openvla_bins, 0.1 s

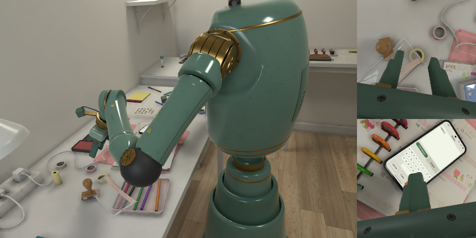R -62 34 1227, -48 78 39, -58 -62 53, 0. L -282 107 903, -40 75 52, 24 -46 85, 39. Base. Camera 1382, -7 -88 -46

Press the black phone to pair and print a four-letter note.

128 128 128 128 128 128 0 128 128 128 128 128 128 90 128 128 128
